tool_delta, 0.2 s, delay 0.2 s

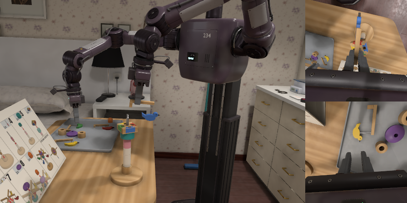R -342 389 1093, 10 99 -10, -36 13 92, 23. L -44 214 834, -12 98 15, 12 16 -98, 9. Base. Camera 520, 1 25 97, 100 -4 0

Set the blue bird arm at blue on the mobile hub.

R531539508488506506500 L483530509491512594491 B500500500
